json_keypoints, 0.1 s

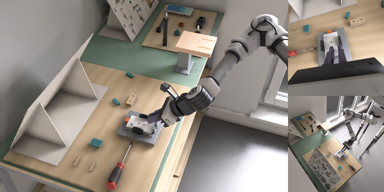R 766 23 920, 72 -1 -69, -1 -100 0, 14. Base. Camera 500 813 1841, 25 -67 -70, -94 -34 0
{"arm": {"points": [678.8, 23.6, 1002.7, 765.7, 39.8, 919.8, 765.5, 6.2, 919.8]}, "base": [0.0, 0.0, 0.000]}

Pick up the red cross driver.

{"arm": {"points": [685.1, 28.7, 1016.7, 763.5, 69.9, 929.2, 770.3, 3.6, 929.4]}, "base": [0.0, 0.1, 0.000]}
